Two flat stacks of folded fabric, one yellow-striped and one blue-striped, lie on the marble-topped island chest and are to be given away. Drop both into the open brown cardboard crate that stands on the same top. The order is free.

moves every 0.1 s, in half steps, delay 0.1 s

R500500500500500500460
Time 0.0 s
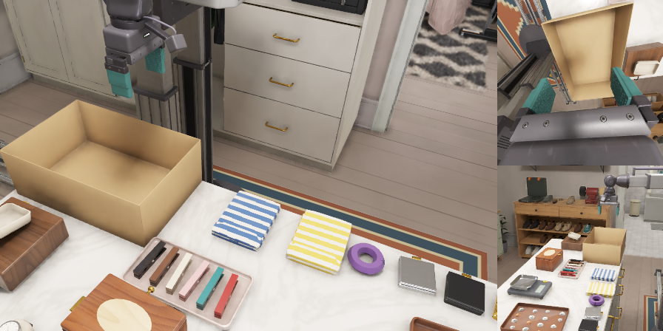C541 R451602424500600500459500409094e457553448

R512500497500506500500
R527500490500514500500
R545500485500524500500
R561500480500532500500
R569500478500538500500
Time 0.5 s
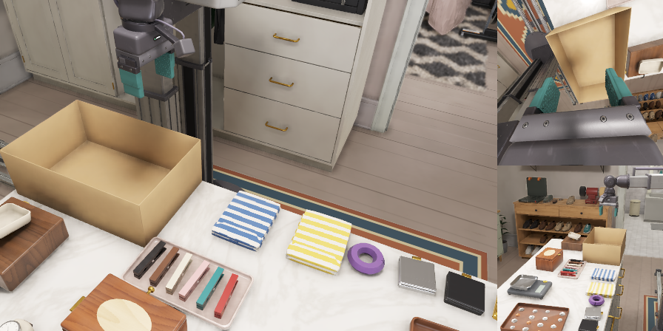C541 R458602421500600500448500415072e461553446

R569500478500538500500
R569500478500538498500
R571500475500538498500
R571500475500538500500
R569500478500536500500
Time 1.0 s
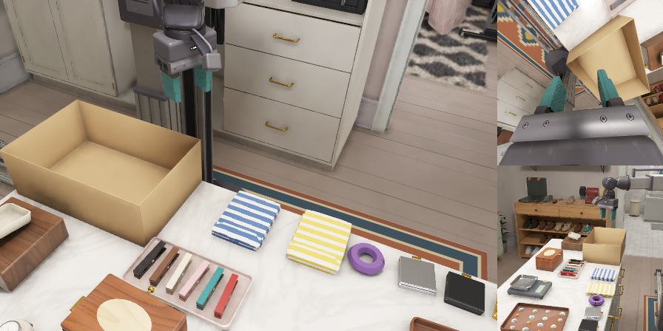C541 R476602415500600500422500438054e476553441

R571500477500538498500
R569500478500538498500
R571500475500538500500
R571500475500536500500
R569500478498538500500
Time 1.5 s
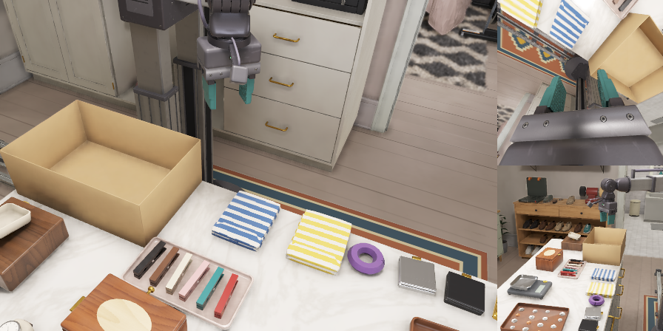C541 R495602409499600501405500468054e491553434

R567500478498538498500
R569500478500538498500
R571500477500536500500
R571500477500536500500
R569500478500538498500
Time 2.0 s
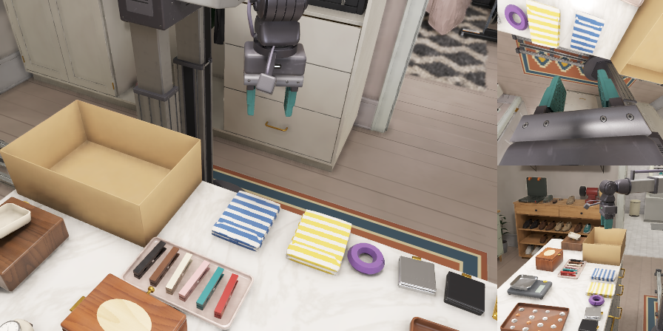C541 R513602403499600500400499501054e507553428

R569500478500538498500
R569500476500538500500
R563500478500534500500
R549500485500526500500
R528500492500514498500
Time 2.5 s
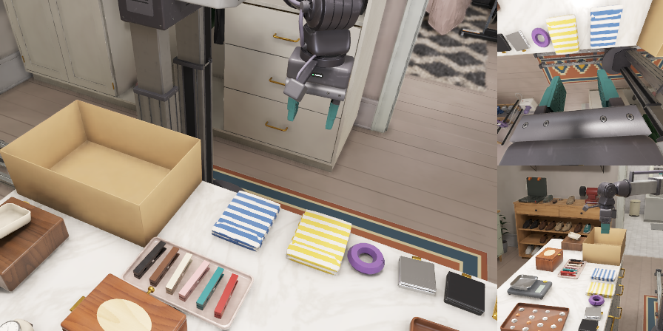C541 R530602397499600500406499534054e522553422

R510500497500506498500
hold
R500500500
hold
R500502500
R500510500e500510500
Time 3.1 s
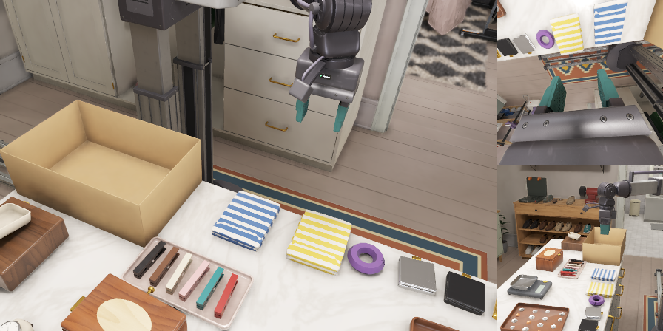C541 R533602397500600500407500538054e525553420

R500520500e500522500
R500532500e500532500
R500542500e500540500
R500550500e500546500
R500558500e500546500
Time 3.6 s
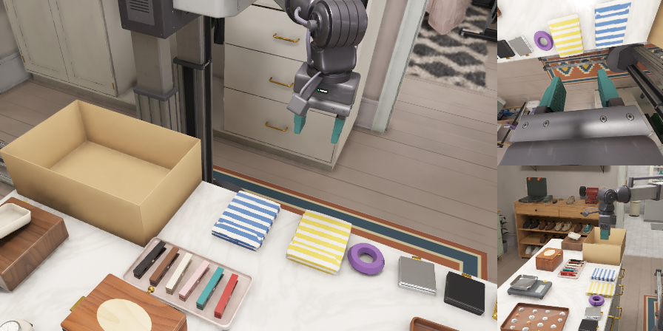C541 R533609397500600500407500538054e525559421

R500560500e500546500
R500558500e500546500
R500560500e500546500
R500558500e500546500
R500558500e500546500
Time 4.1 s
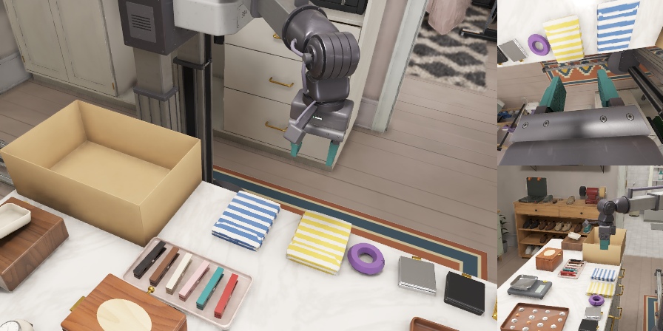C541 R533621397500600500407500538054e525571421

R500558500e500546500
R500560500e500546500
R500560500e500546500
R500558500e500546500
R500560500e500546500
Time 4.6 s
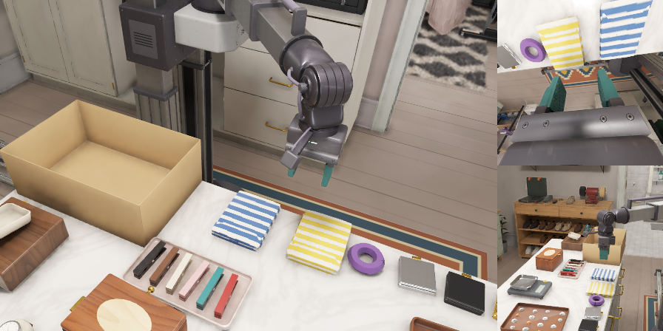C541 R533634397500600500407500538054e525584421

R500558500e500546500
R500558500e500546500
R500560500e500546500
R500560500e500546500
R500560500e500546500
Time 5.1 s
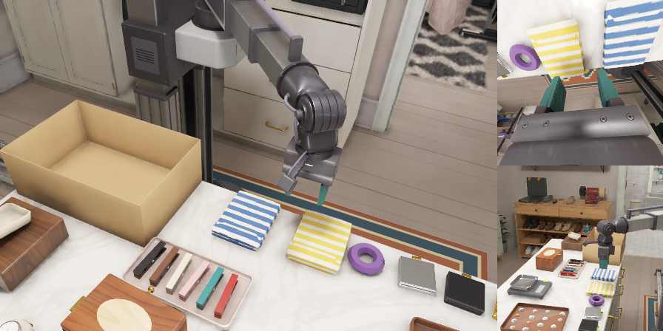C541 R533647397500600500407500538054e525597421

R500558500e500546500
R500552500e500546500
R500542500e500542500
R500528500e500528500
hold
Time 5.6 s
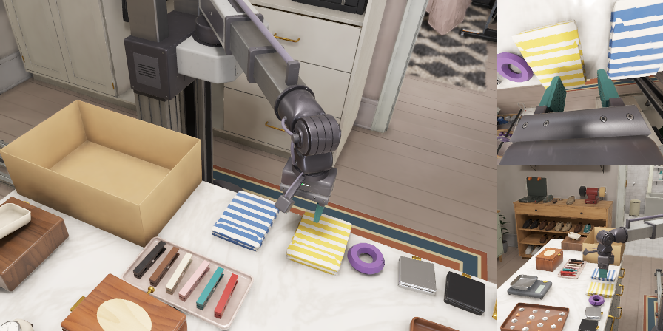C541 R533658397500600500407500538054e525609421

hold
hold
hold
R506500494
R509500487
R507500490
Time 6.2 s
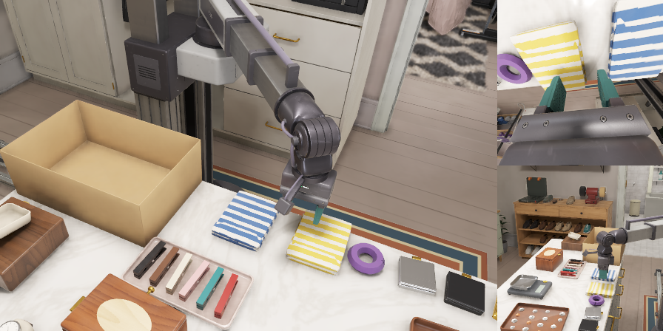C541 R533659396500600500407500538054e525610420

R504500496
hold
hold
R500502500
R500510500e500510500
R500526500e500526500
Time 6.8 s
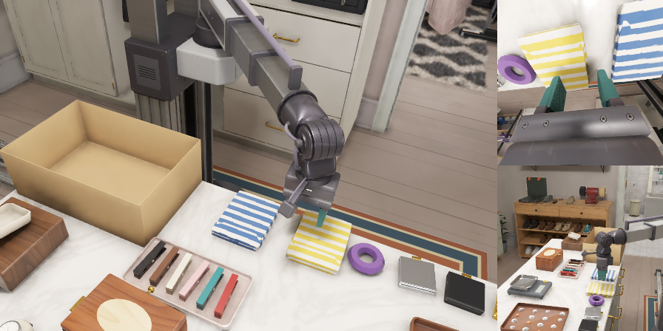C541 R534659395500600500407500538054e526610419

R500544500e500540500
R500554500e500546500
R500556500e500546500
R500552500e500546500
R500540500e500540500
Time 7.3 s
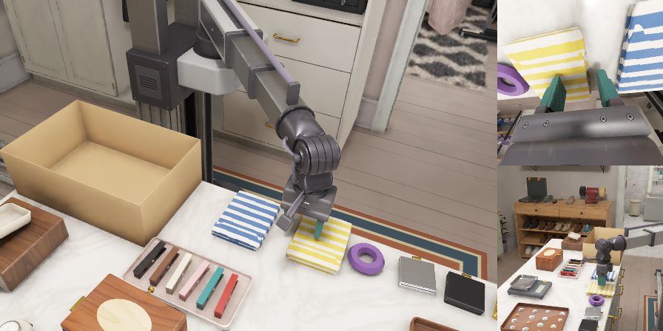C541 R534669395500600500407500538054e526620419

hold
hold
hold
hold
R500500498500500502460
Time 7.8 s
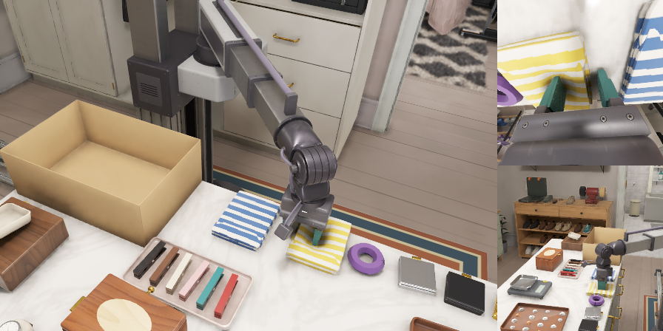C541 R534673395501600500407501538054e526625419

R502502498500500504460
R506502498500500504460
R510502495
R512502493502500502460
R512502493502500502460
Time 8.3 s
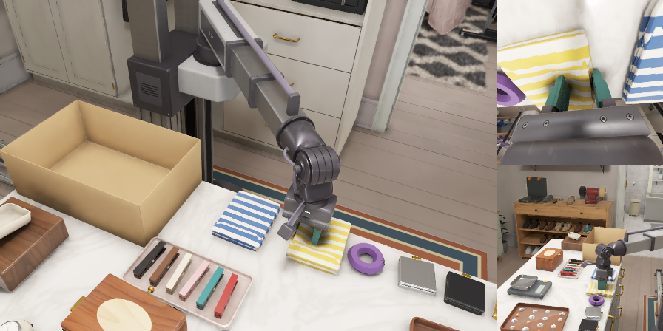C541 R536674395501600499407501538036e527625419

R514502493
R514502493
R514502493
R512502495
R510502495
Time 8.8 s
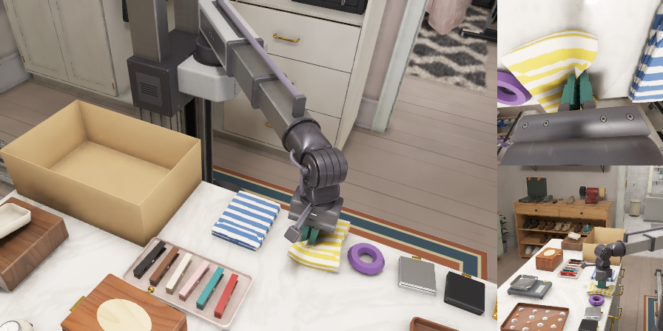C541 R538673393500600500407500538005e530625417

R508502495
hold
hold
hold
R504500498
R504492498e500490502
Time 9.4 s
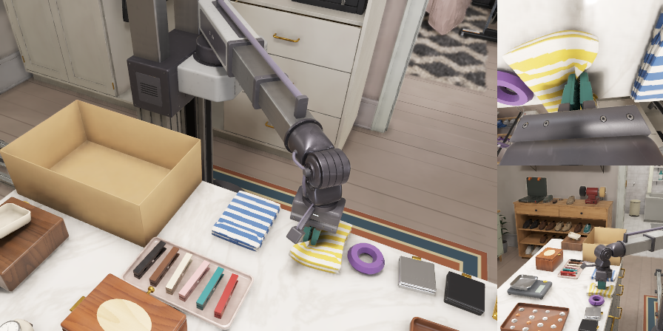C541 R539673393499600500407499538005e531625416

R504480498e502478500
R504468498e502468500
R502456500e500460500
R500446500e500454500
R500438500e500452502
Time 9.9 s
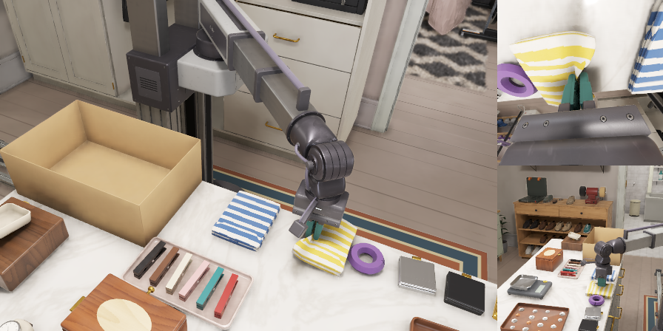C541 R540667393500600500407500538005e531619416

R500440500e500454500
R500442500e500454500
R500440500e500454500
R500440500e498454500
R500440500e500454502
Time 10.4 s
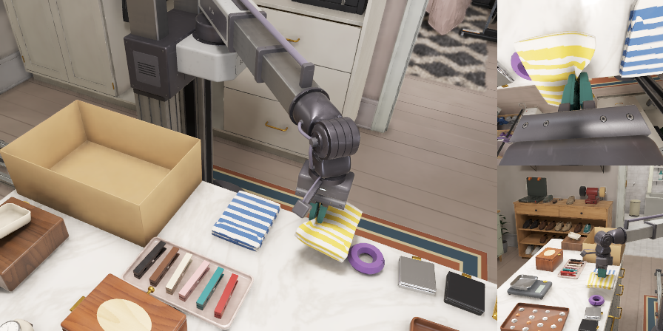C541 R540655393500600500407500538005e531606416

R500442500e500454502
R500440500e500454502
R500442500e500454502
R500440500e498454500
R500440500e498454502
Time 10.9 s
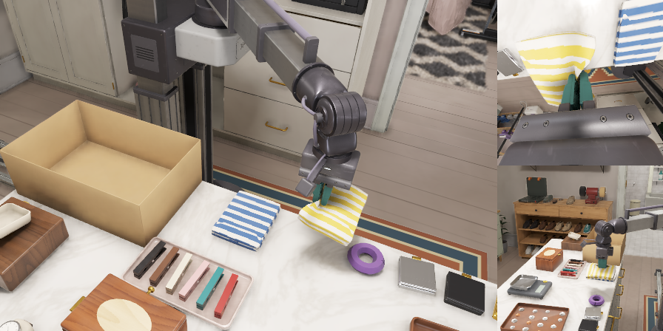C541 R540642393500600500407500538005e531594416

R500442500e500454502
R500442500e500454502
R500440500e500454502
R500444500e500454502
R500450500e500454502
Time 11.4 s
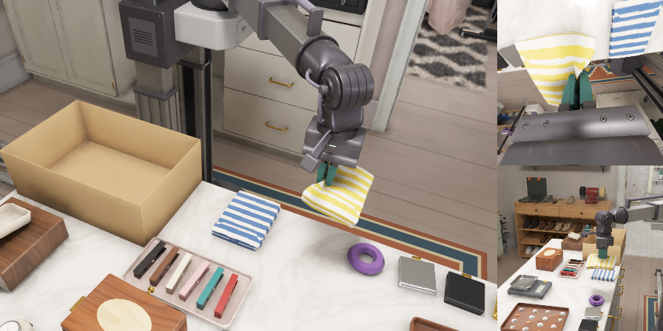C541 R540630393500600500407500538005e531581416

R500462500e498462502
R500478500e500478500
hold
hold
hold
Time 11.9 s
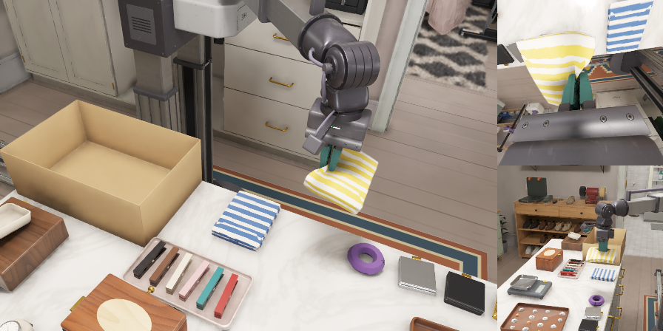C541 R539622393500600500407500538005e531573416

hold
R474500508
R445500516
R417500523
R401500526500502500500
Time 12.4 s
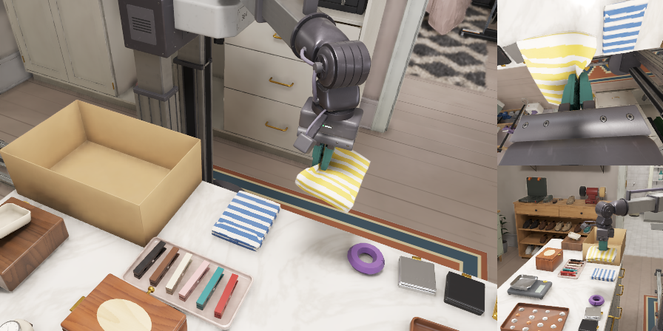C541 R534622394500600500407500538005e527573418

R396500529
R394500529
R394500529
R394500529
R394500529500502500500
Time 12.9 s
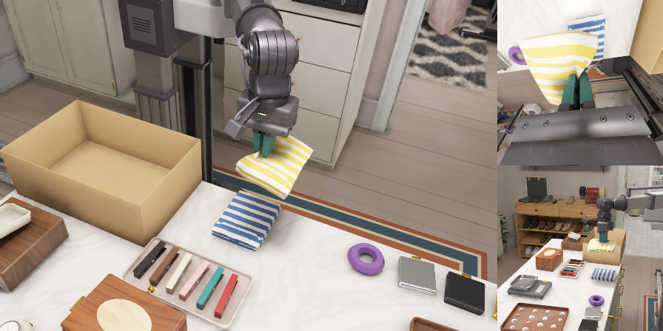C541 R507622401500600500408500538005e503573426

R394500529
R394500529500502502500
R394500529
R394500529
R394500529
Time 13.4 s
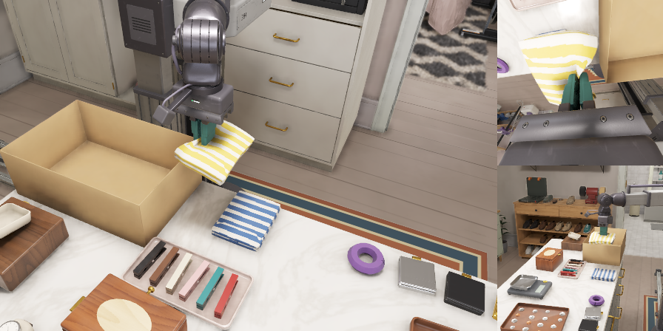C541 R480622409500600500408500540005e480573434

R394500529500502500500
R394500529
R394500527
R397500527500502502500
R413500524
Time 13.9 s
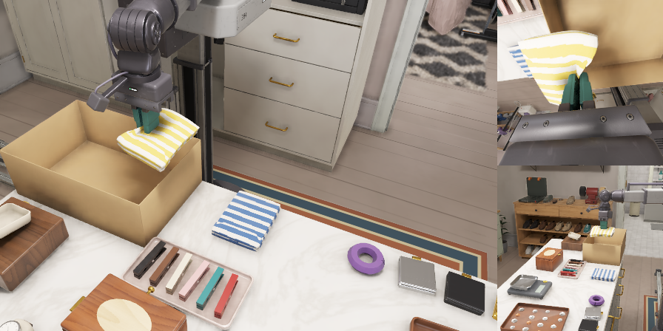C541 R452622417501600500408501540005e456573441

R439500516
R466500508
hold
hold
hold
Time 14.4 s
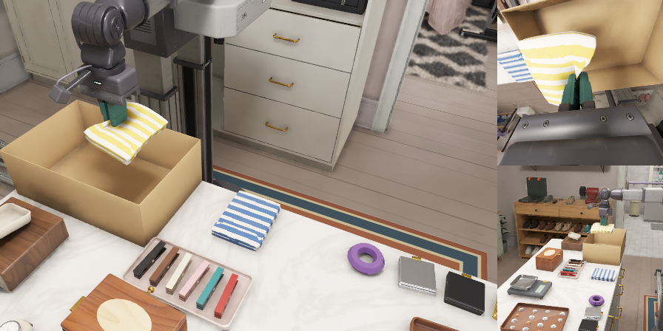C541 R438622421500600500409500541005e445573445

hold
hold
R500506500
R500516500e500518500
R500532500e500532500
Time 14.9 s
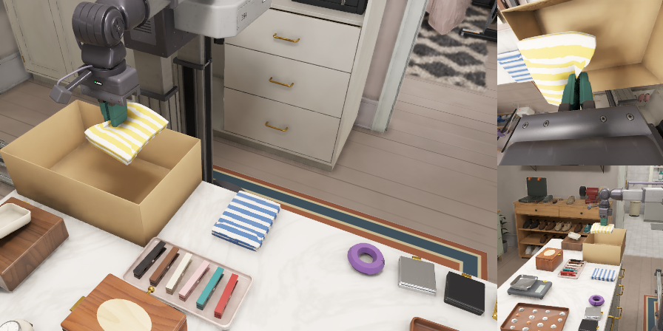C541 R438622420500600500409500541005e445574444

R500544500e500542498
R500554500e500546498
R500560500e500546498
R500560500e500546498
R500558500e500546498
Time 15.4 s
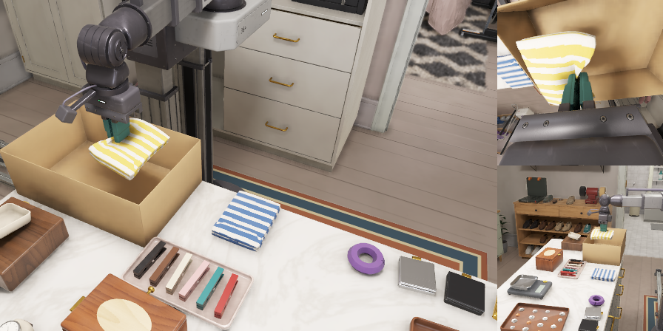C541 R438633420500600500409500541005e445584444

R500558500e500546498
R500560500e500546498
R500558500e500546498
R500556500e500546498
R500558500e500546500
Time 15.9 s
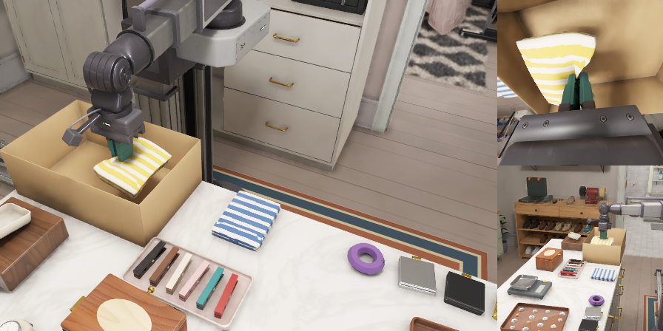C541 R438645420500600500409500541005e445597444

R500558500e500546498
R500558500e500546500
R500552500e500546500
R500538500e500538498
R500520500e500520498
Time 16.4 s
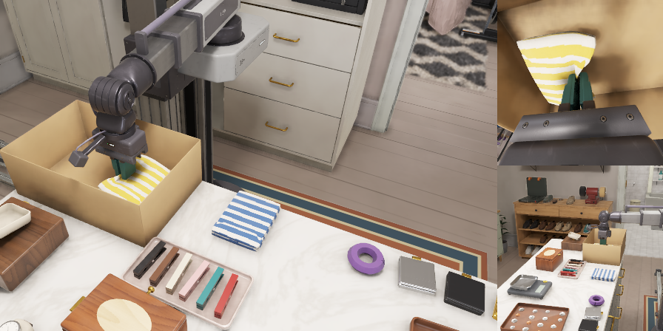C541 R438658420500600500409500541005e445609445

hold
hold
R500500500500500500540
R500500500500500500540
R500500500500500500540
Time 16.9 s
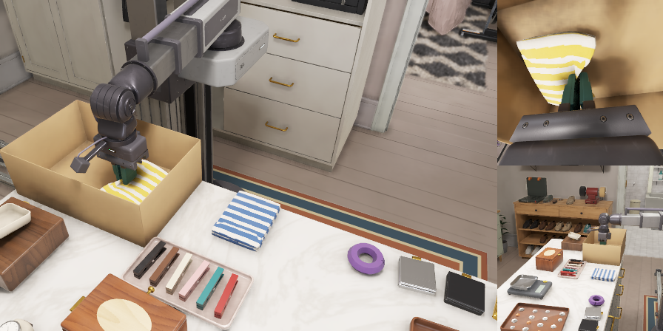C541 R438660420500600500409500541005e445612444

R500500500500500500540
R500500500500500500534
hold
hold
hold
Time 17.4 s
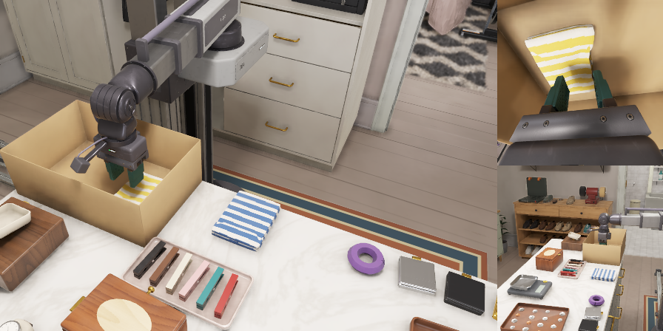C541 R438661420500600500409500541046e445612444

hold
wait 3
R500498500
R500488500e500488500
R500474500e500474500
R500458500e500462500
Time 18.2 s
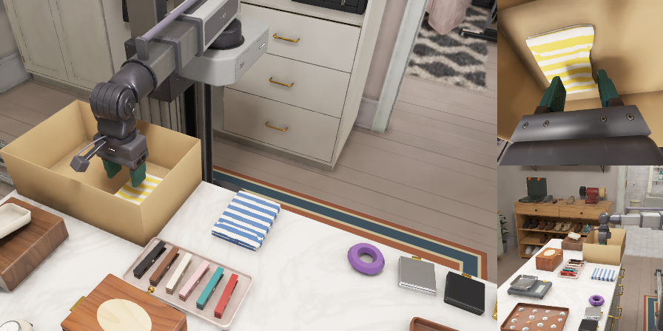C541 R438659420500600500409500541054e445611444

R500444500e500454500
R500438500e500452500
R502442500e500454500
R502442500e500454500
R500442500e500454500
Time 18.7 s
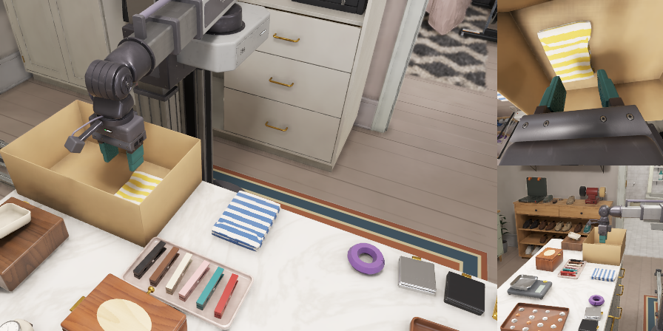C541 R438647420500600500409500541054e445599444

R500446500e498454500
R500456500e500456500
R500474500e500474500
hold
hold
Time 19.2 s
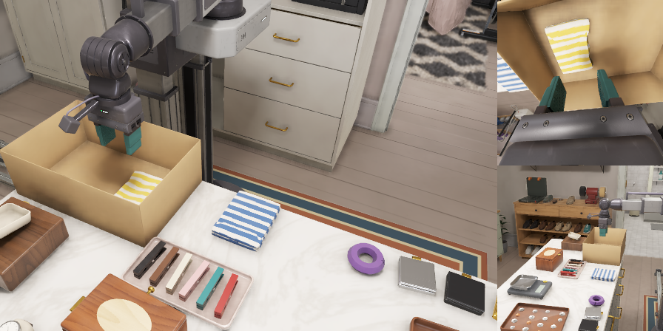C541 R438637420500600500409500541054e445588444

hold
hold
R526500492
R553500485
R581500479
R595500476
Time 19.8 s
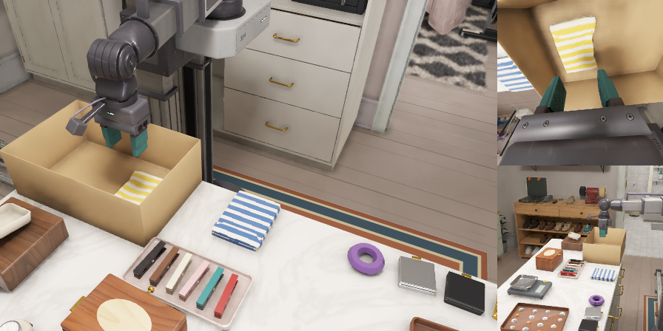C541 R443637419500600500409500541054e450589443

R603500473
R602500471
R602500471
R605500473
R603500473
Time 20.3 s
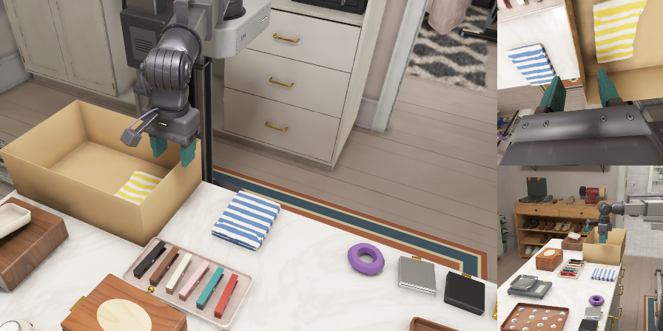C541 R469637412499600500409499541054e471589437

R604500471
R604500471
R602500471
R602500471
R601500474
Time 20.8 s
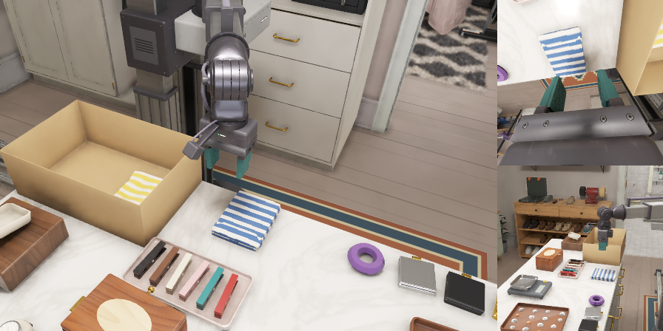C541 R496637405499600500409499541054e494589430

R583500479
R559500484
R532500492
hold
hold
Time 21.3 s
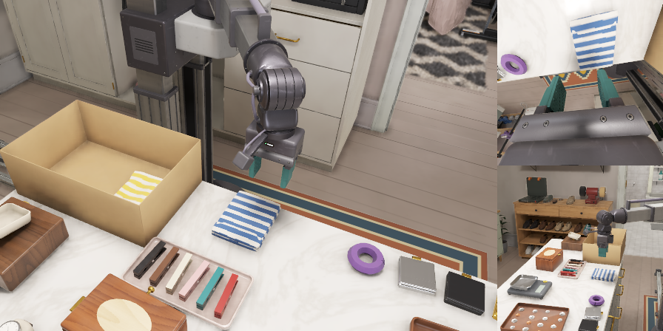C541 R515637400499600500409500541054e510589425

hold
hold
R500502498
R500510498e500510498
R500524500e500524500
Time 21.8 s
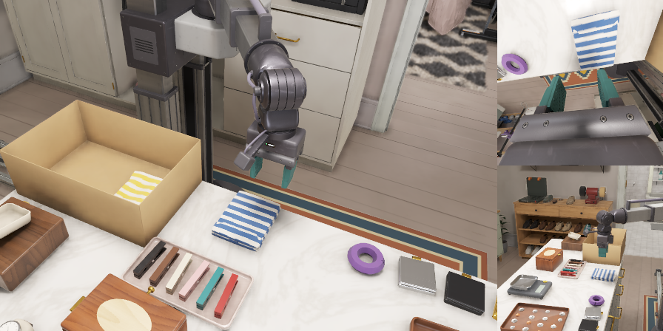C541 R515638400500600500409500541054e510589425

R500540500e500538500
R500554500e500546500
R500560500e500546500
R500560500e500546500
R500558500e500546500
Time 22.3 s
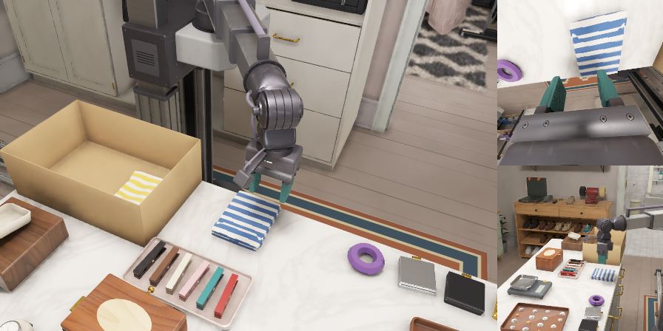C541 R515648400500600500409500541054e510598424

R500558500e500546500
R500552500e500546500
R500538500e500538500
hold
hold
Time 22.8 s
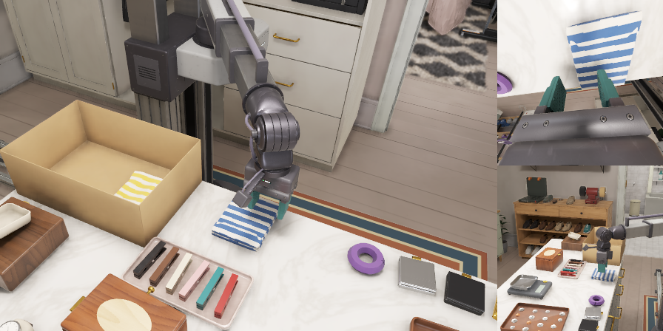C541 R515660400500600500409500541054e510610424

hold
R500500500
hold
R500504500
R500514500e500514500
R500530500e500530500
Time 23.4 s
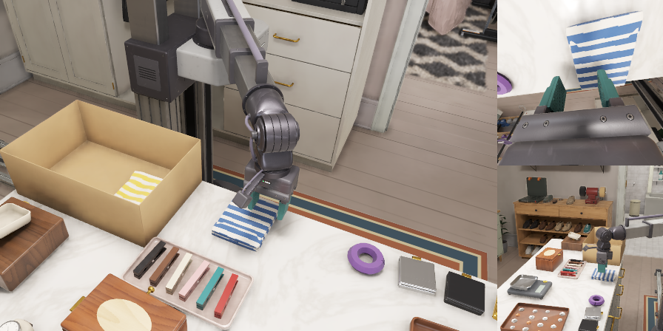C541 R515660400500600500409500541054e510611424

R500546500e500540500
R500554500e500546500
R500554500e500546500
R500546500e500546500
R500530500e500530500
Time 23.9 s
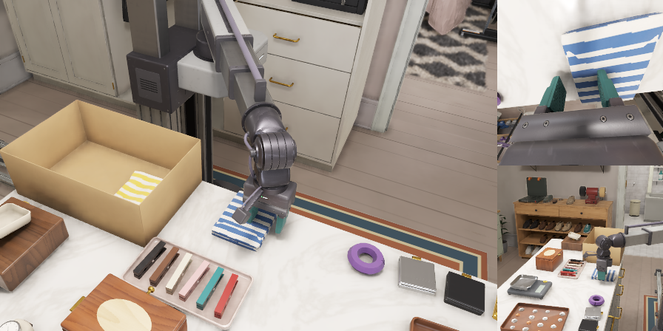C541 R515671400500600500409500541054e510621424

hold
hold
hold
hold
R496502500500500498460
R494502502500500498460
